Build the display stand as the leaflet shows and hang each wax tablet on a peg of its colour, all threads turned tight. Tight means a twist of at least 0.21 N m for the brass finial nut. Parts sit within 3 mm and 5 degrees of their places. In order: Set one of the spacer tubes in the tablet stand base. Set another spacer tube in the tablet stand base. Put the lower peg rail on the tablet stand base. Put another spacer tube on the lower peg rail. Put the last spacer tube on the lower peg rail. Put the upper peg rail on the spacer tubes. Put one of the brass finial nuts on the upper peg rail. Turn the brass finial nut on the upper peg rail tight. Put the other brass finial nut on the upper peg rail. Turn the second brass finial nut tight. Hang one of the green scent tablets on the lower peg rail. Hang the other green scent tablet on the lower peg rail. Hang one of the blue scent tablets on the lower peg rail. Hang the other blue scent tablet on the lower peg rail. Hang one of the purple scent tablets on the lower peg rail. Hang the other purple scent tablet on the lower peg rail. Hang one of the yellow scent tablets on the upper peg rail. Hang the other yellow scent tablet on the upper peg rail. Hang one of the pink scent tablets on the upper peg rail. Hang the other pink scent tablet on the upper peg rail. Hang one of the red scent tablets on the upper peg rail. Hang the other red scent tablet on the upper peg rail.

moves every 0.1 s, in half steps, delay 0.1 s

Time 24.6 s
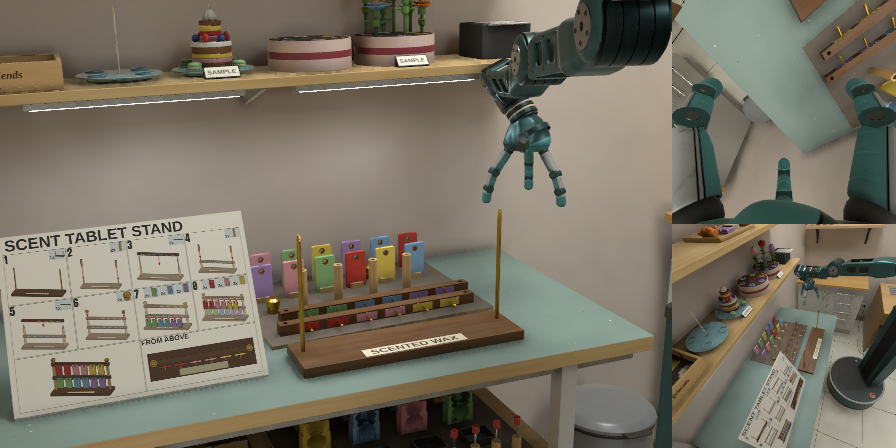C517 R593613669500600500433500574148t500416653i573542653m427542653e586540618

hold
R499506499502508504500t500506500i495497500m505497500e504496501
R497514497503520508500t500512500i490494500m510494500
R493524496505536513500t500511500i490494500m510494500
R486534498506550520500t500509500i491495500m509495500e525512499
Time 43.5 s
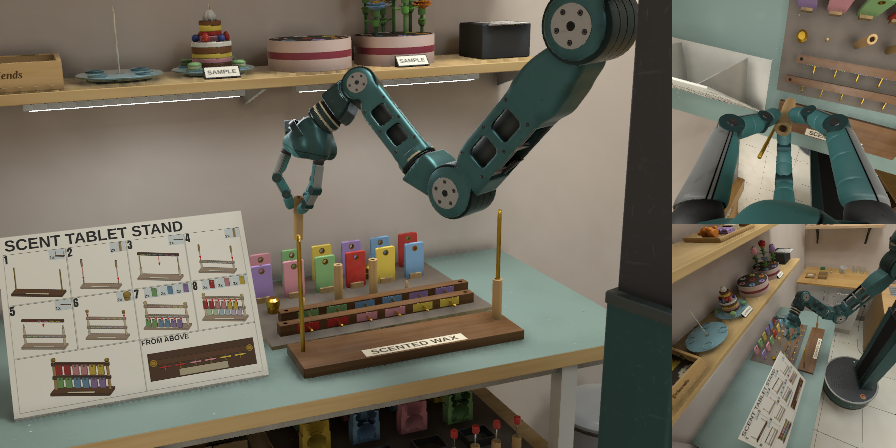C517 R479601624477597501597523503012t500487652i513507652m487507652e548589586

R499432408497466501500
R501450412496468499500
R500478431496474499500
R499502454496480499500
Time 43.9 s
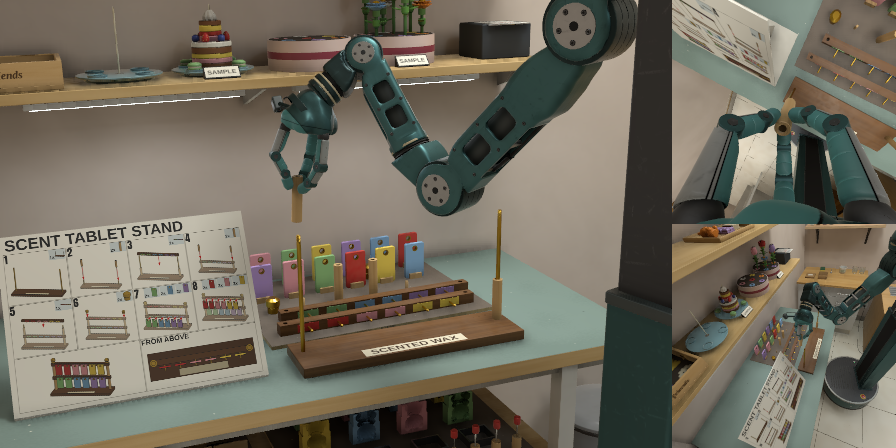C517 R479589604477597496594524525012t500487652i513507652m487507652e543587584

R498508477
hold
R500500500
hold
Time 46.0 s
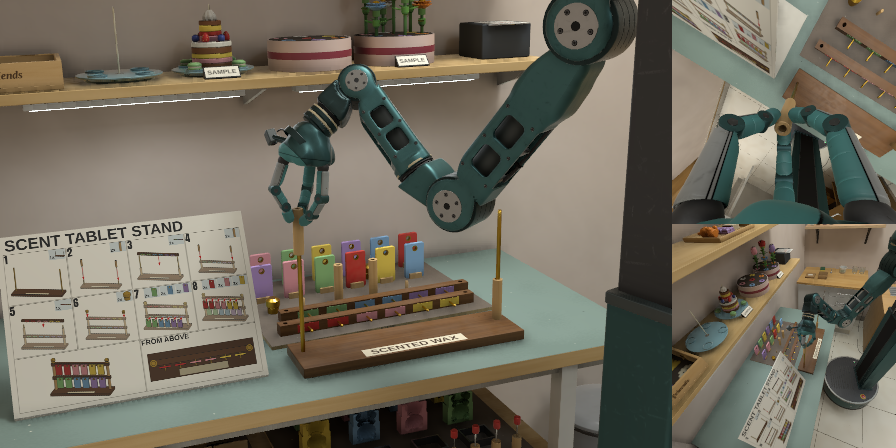C517 R479604599482598492593520531012t500487652i513507652m487507652e546592578

R501574506469500496500
R500576507464500496500
R499576504463500495500
R499576504464500496500
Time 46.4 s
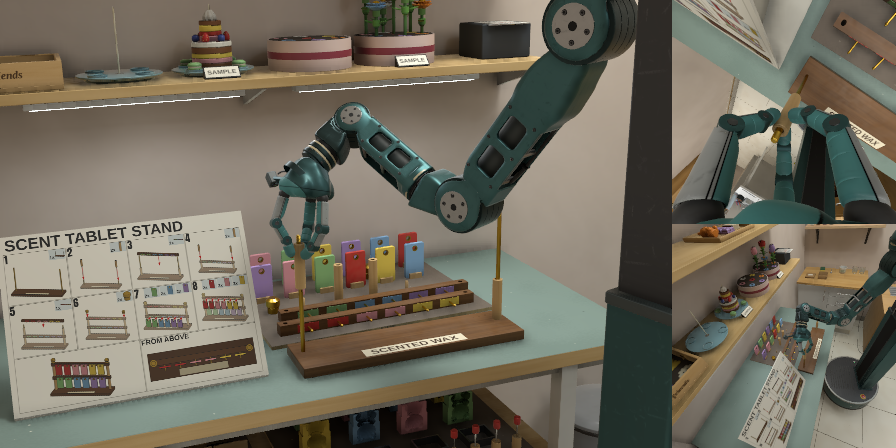C517 R479620600485594468594523526012t500486652i512507651m487508653e550593580

R501576503472500496500i492495496m511493493
R500576500481500497500
R499576497
R501574496
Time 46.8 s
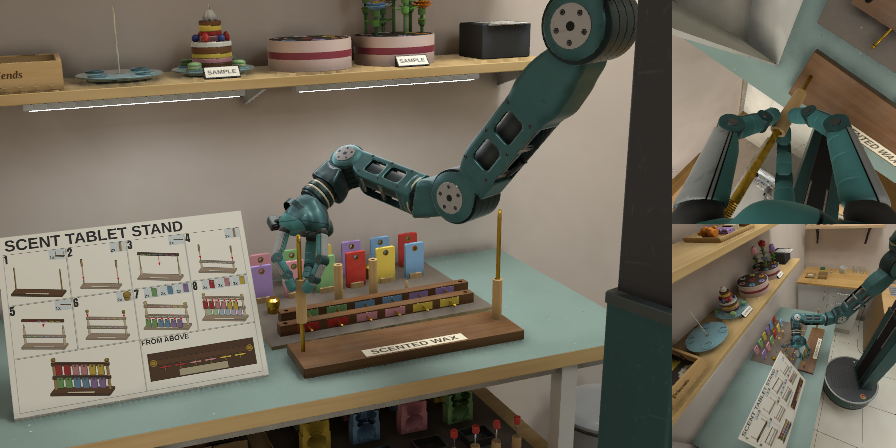C517 R479636600488587452594525521014t500486652i513507651m486508653e549591585

R501562496
R499546497
R499524497
R499508497
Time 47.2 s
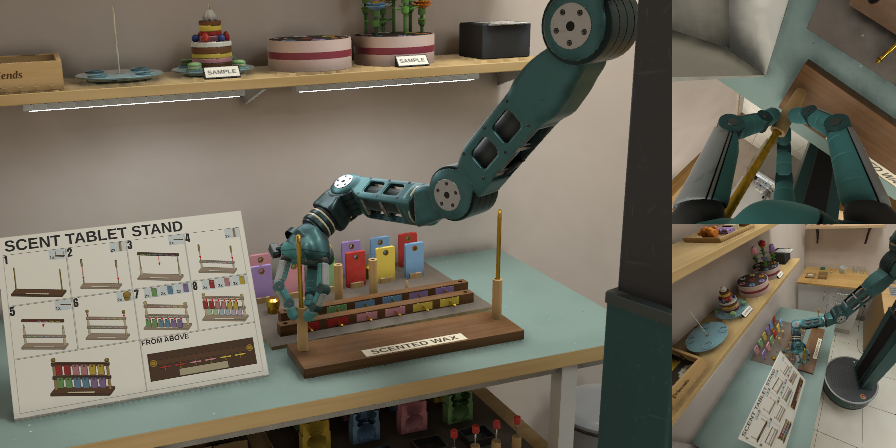C517 R479648600488587452594525521014t500486653i513508651m487508653e549590586

hold
hold
Rt500504498i496497498m506496497
Rt500499500i499500500m501500500
Ri501500500m499500500
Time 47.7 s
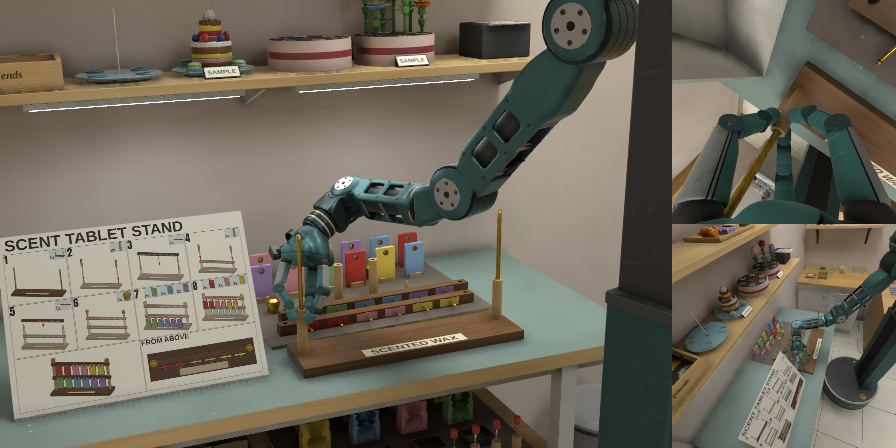C517 R479649600487587452594525521014t500485653i513508651m486508653e548589586

Rt500499500i502501500m499501500
Rt500498499i502501500m498501499
Rt500497499i503502500m498501499
Rt500493500i507504501m495503500
Ri508505501
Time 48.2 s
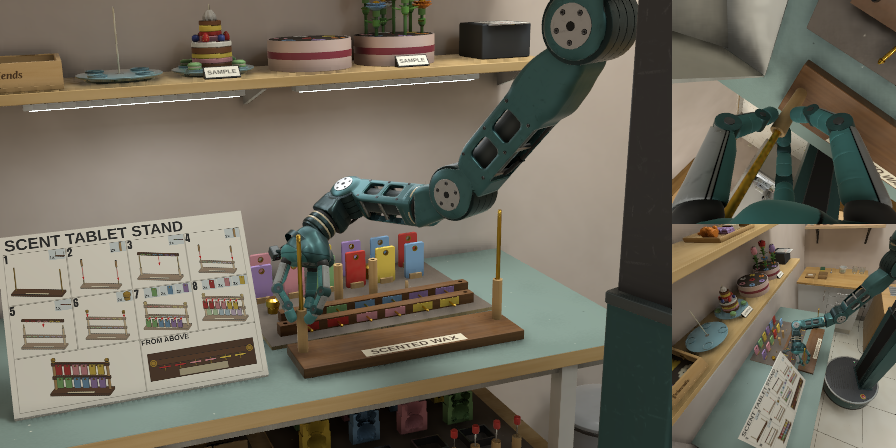C517 R479649600488587452594525521019t500483652i515509651m484509652e548589586

Ri505503501m497502500
Rt500499500i500500501
R501490503i498499500
R503472507
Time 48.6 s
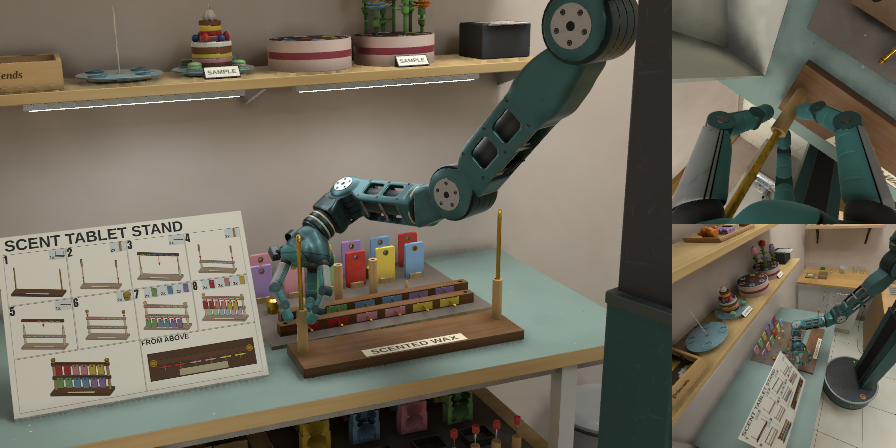C517 R479649600488587452594525521031t500477653i522513652m480511652e548589586

R504454515
R507440529
R511438538501500498500t500494500i505503500m495503500
R516446544502502497500t500492500i507504500m493504500
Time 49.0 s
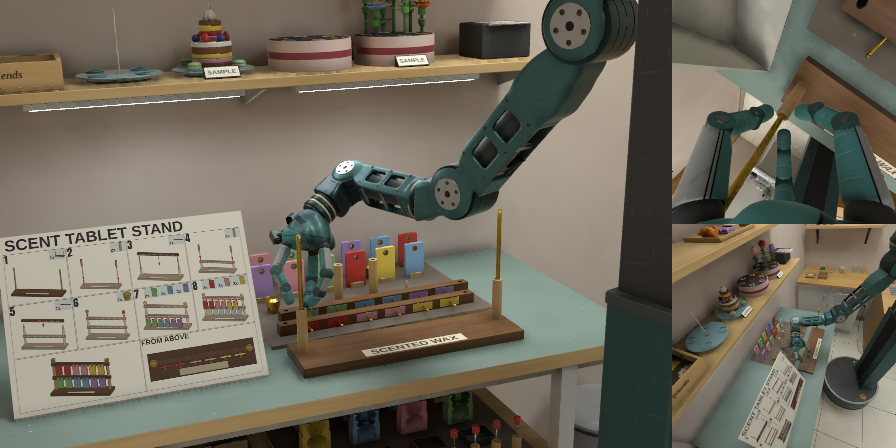C517 R480640603488587452594525521030t500477653i520512652m480511652e549589587

R524464554508508496500
R538490566516512491500
R550512576519516489500
R558528586521520487500
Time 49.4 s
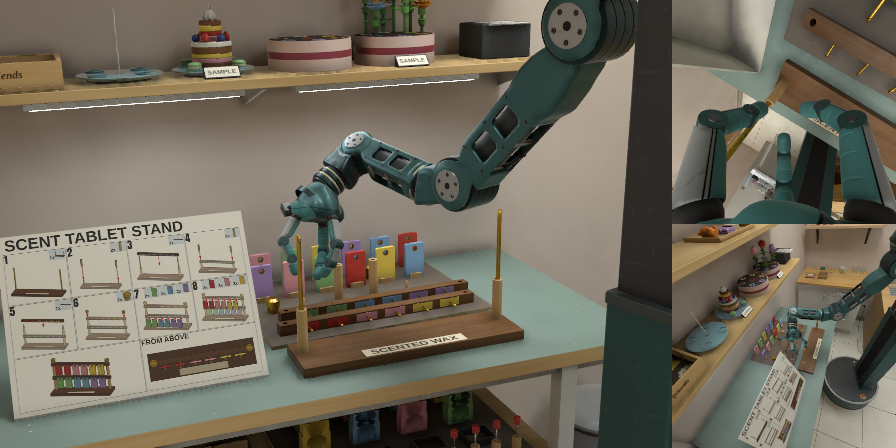C517 R486632616489590458596520518045t500469653i527515652m474515652e551587591

R563538593521522487500
R563540593522522488500
R565540591522522488500
R565540591523524487500
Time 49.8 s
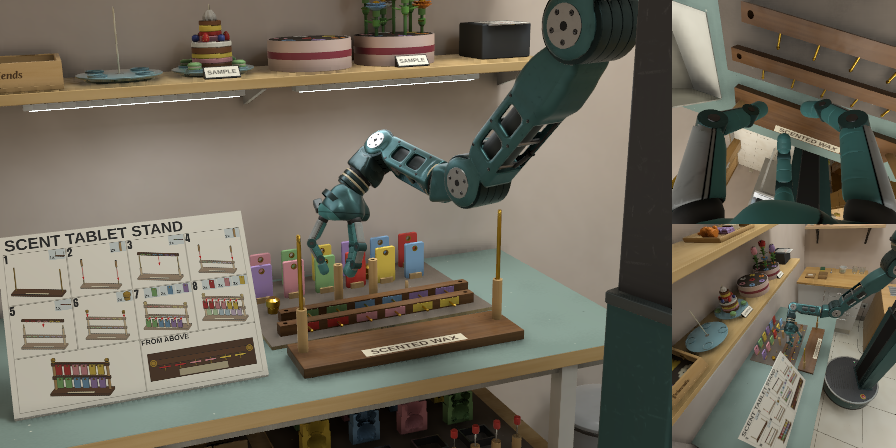C517 R499640636492596474599510504046t500469653i527516652m473515652e556587595

R560542588524524489500
R550546584524520489500
R534546568521514490500
R518540545516508494500
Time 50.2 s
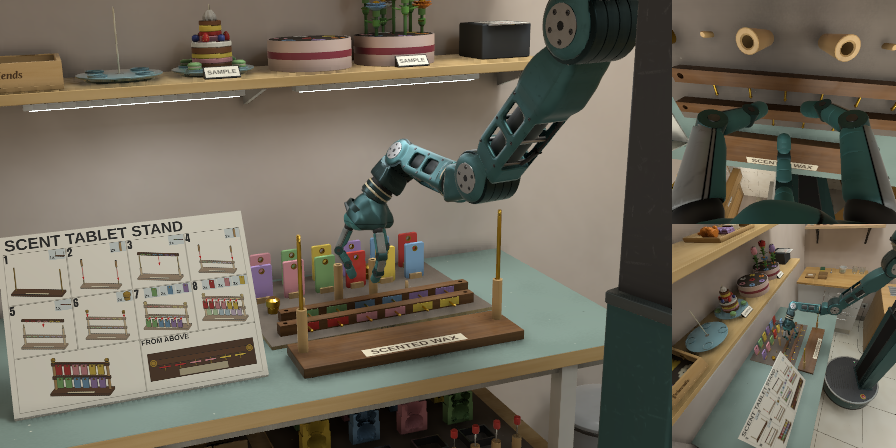C517 R512649656497600491599502488046t500469653i527516652m473515652e561586599

R506526523509502497500
R499510509
hold
R498500499
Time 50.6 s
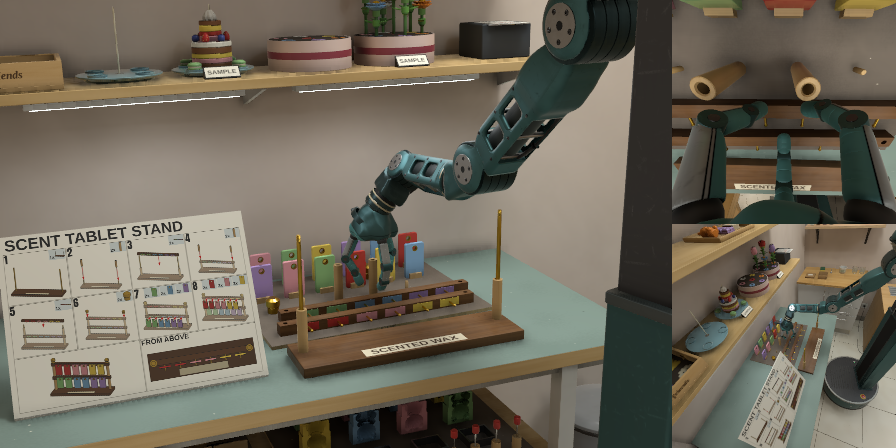C517 R515655662500600499599499485046t500469653i527516652m473515652e560583602

hold
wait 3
R498500499
hold
hold
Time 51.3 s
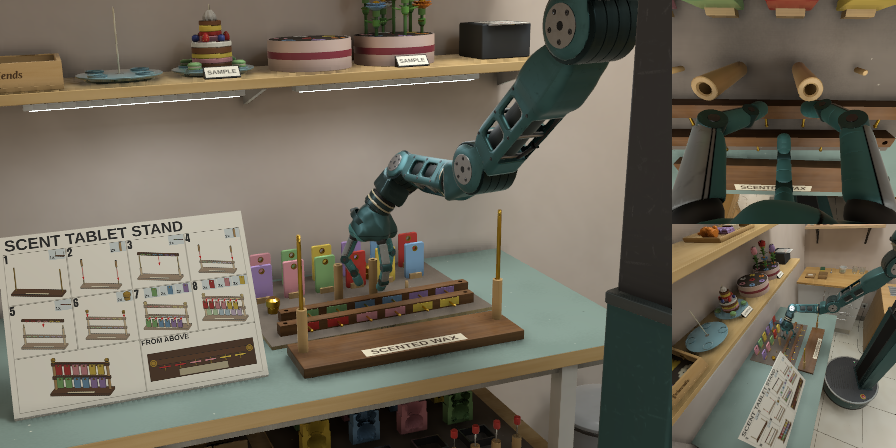C517 R515655662500600499599500485046t500469653i527516652m473515652e560584602

hold
R501520503502502501500
R501540506
R502544504503502499500
R501536503t500503500i498499500m502499500
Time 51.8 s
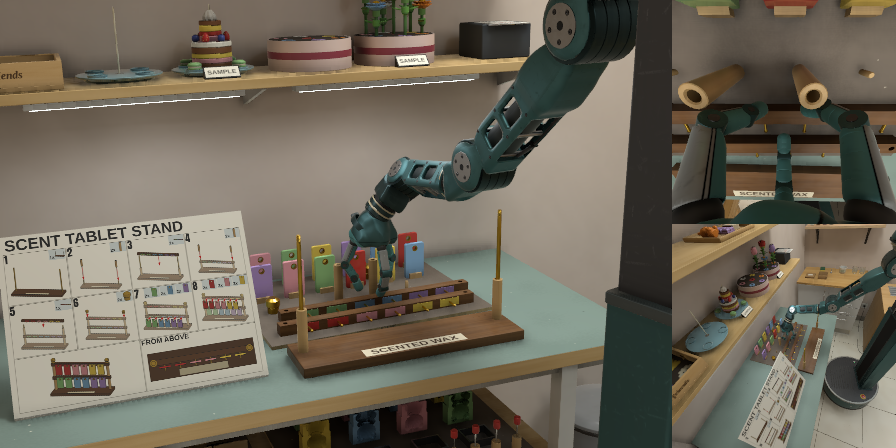C517 R515660663500600500599500484046t500469653i527516652m473515652e559582604

R500522500t500509500i493496500m507496500
Rt500512500i490494500m510494500
Rt500508500i490494500m510494500
Rt500505500i496497500m499500500
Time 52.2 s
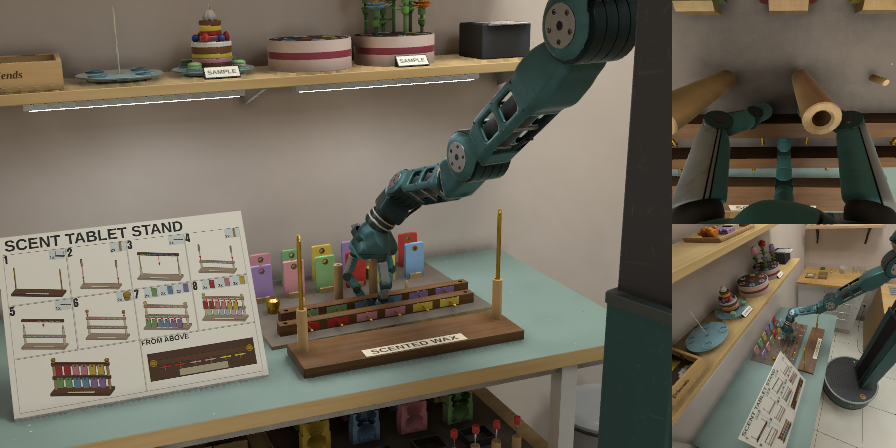C517 R515665663500600501599500483033t500477653i522513653m478513653e558579606

Rt500502500m501499499
Rt500505498i495497498m508496497
Rt500506497i493496496m513493495
R500498500
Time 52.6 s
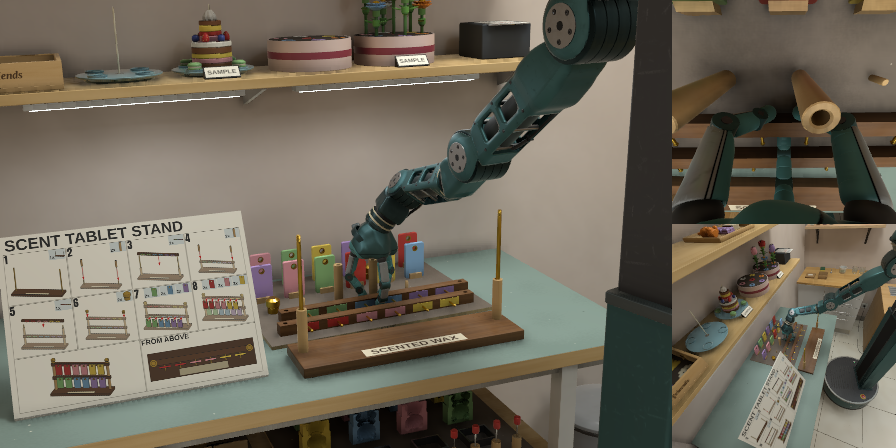C517 R515665663500600501599500483027t500480653i518510653m478512653e558579606

R500486500i494497497m511494496
R500472500i495498498
R501464498i495498499
R501466498i495498498
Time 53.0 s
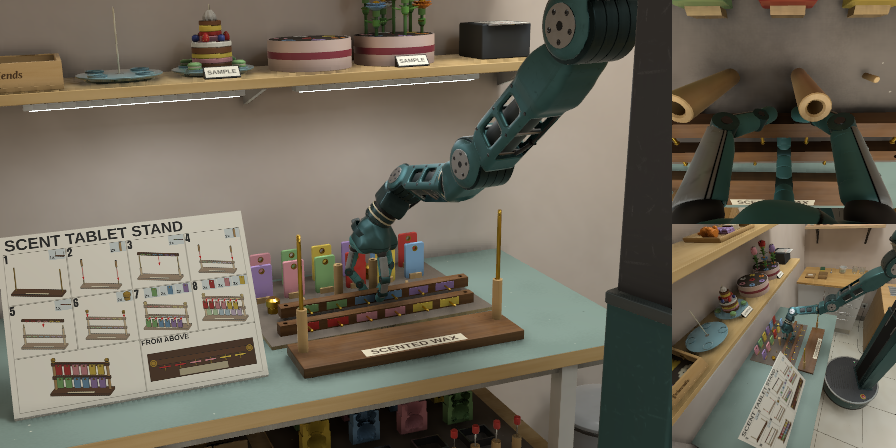C517 R515661663500600501599500483025t500482652i516509651m478512654e559582604

R500478500i495499498
Ri495499498
Ri495499498m511493495
Ri495500498
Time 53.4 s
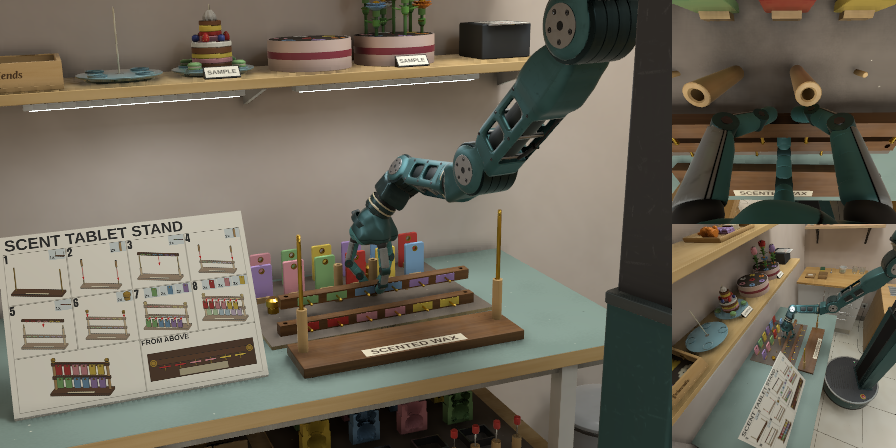C517 R515657663500600501599500483025t500482652i516509652m478513654e560584602

R500498500i495500499m511493495
R500488500i495500499m511493495e499488502
R500472500i495500499m511493495e499472502
R500460500i495500498m511493495e499460502
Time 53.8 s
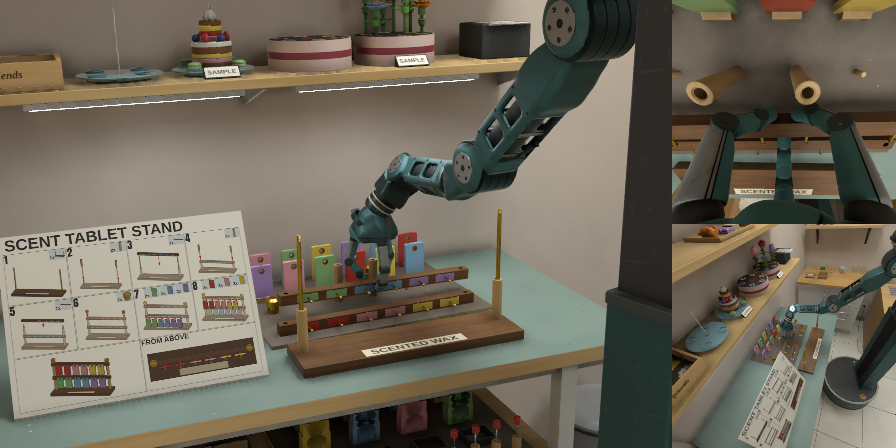C517 R515655663500600501599500483025t500482652i516509652m478512654e560583602

R501458498i495500498m511493495e500456500
R501464498i495500498m511493495e500462500
R501480498t499503499i496501499m512493495e499480502
R500494500i496501499
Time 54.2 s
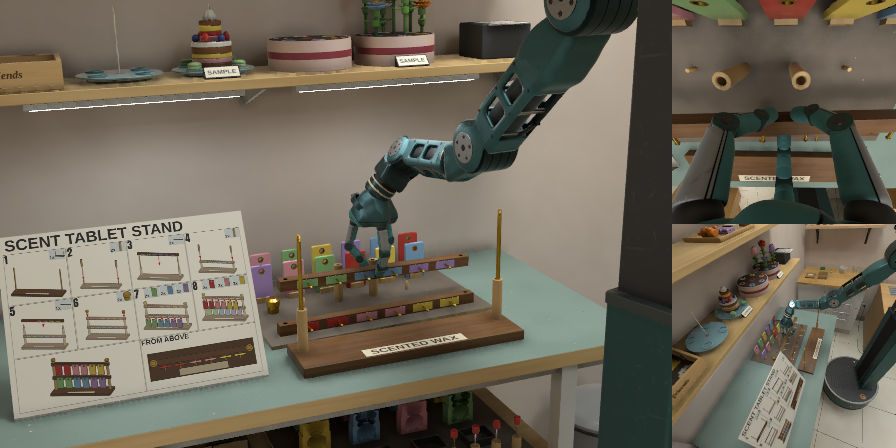C517 R515647663500600501599500483024t500483651i516509651m478513654e560574602

Ri496502499
Ri495502499m512492495
Ri495502499
Ri495502499
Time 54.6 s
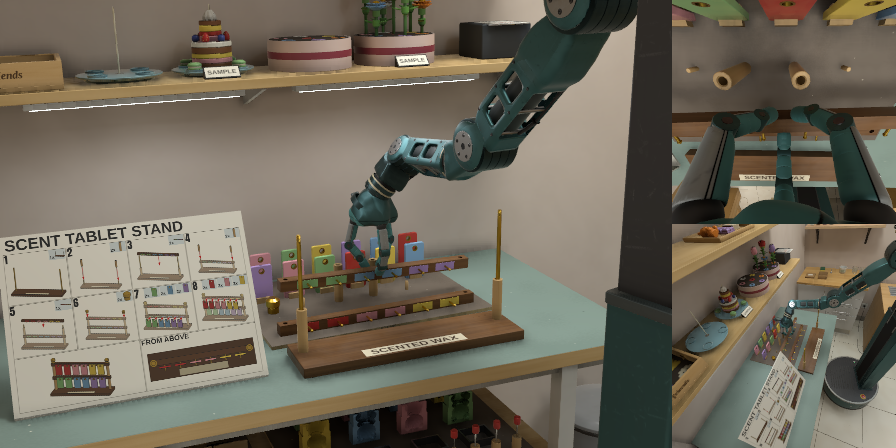C517 R515647663500600501599500483024t500483652i516509652m478513654e560574602

R501488491i495502499
R503472481497498501500i495502498
R507452464i495502498
R511434447i495502498
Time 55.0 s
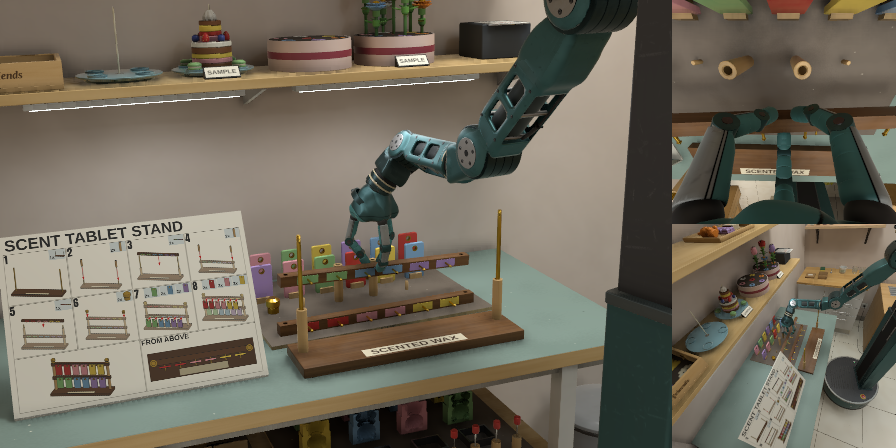C517 R515643660500600500599500484024t500483652i516509652m478513654e561576599

R513424437i496502499
R514416435500502500500i496502499
R514414432500504500500i496502499
R514416432498504499500i496502499
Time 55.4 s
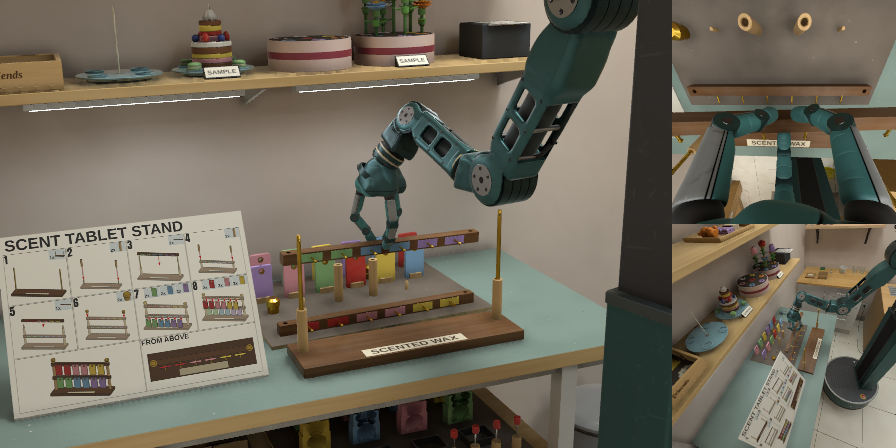C517 R518629648499600500599501484024t500483652i516509651m478513654e565585588

R514418432498504499500i496502499
R514420432498504499500i496502499
R515426426i496502499
R519438421498502499500i496502499
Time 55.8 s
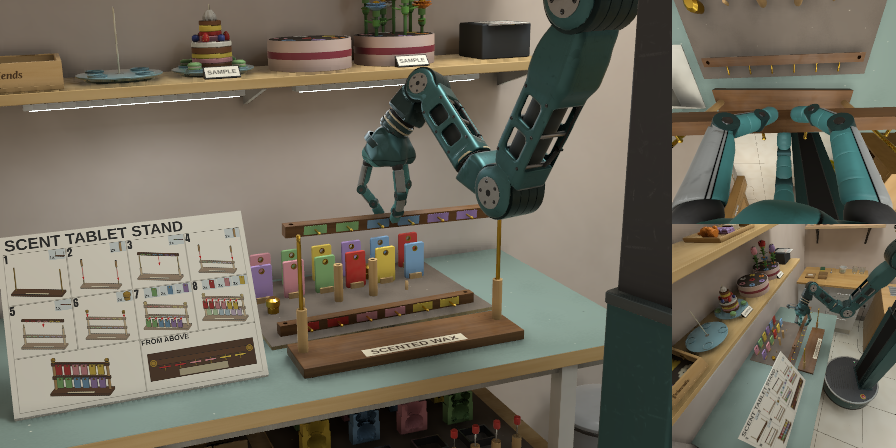C517 R521609632499600501598501480024t500483652i516509651m478513654e567589581

R517462427i496502499
R515492445i496502499
R509506468i496502499
R502504487i496502499
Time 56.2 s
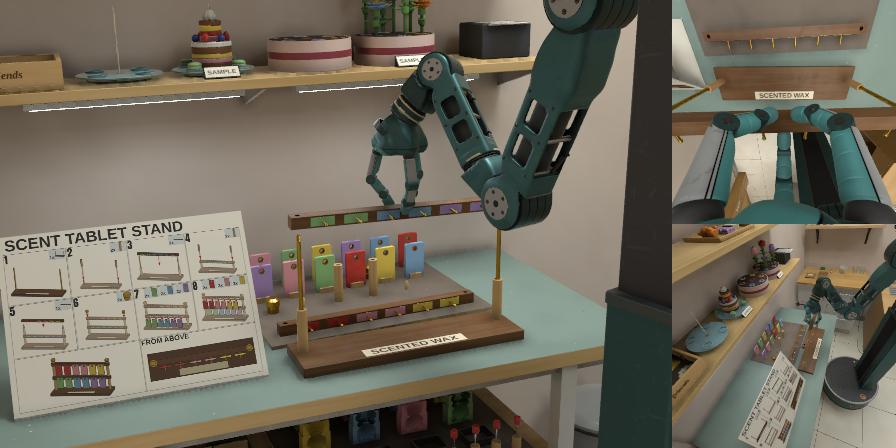C517 R525603618500600501598500480024t500483652i516509651m478513654e568591575

Ri496502499
R499500502i496502499
Ri496502499
R499498502497500498500i496502499
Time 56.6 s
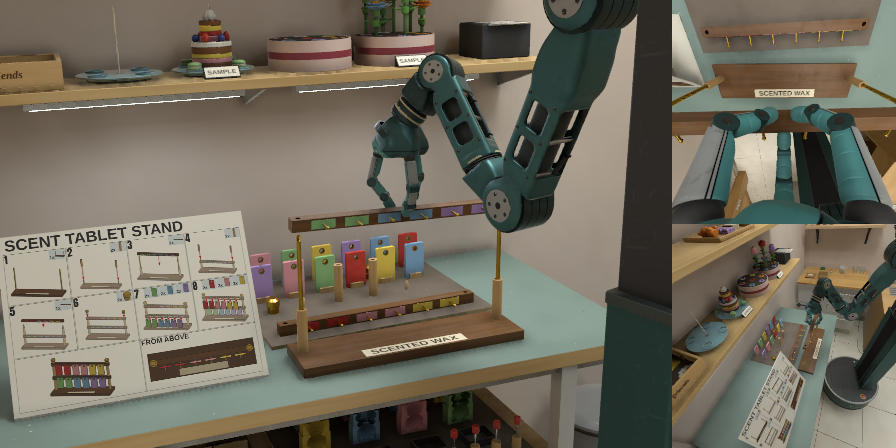C517 R525603617500600500598500480024t500483652i516509651m478513654e569592574

R498496503492500494500i496502499
R498494503491502492500i495502499
Ri496502499
R500498500498500499500i496502499
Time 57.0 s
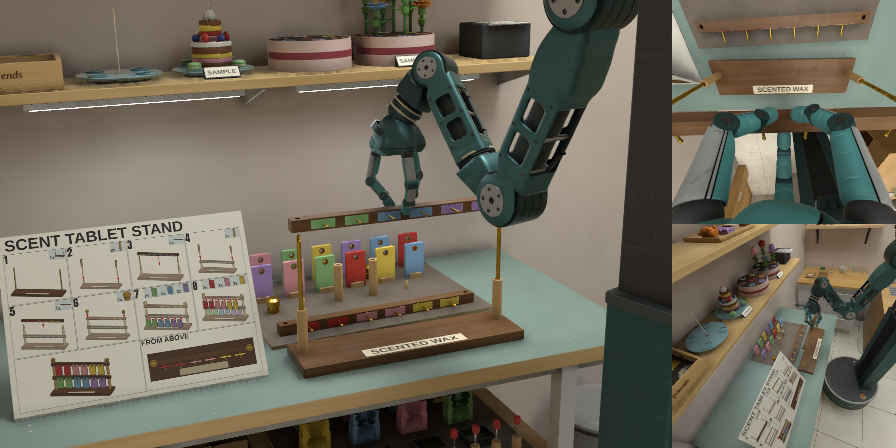C517 R525603617504600495598495479024t500483652i516509651m478513654e567590577

Ri496502499
Ri496502499
Ri496502499
R499502502i496502499
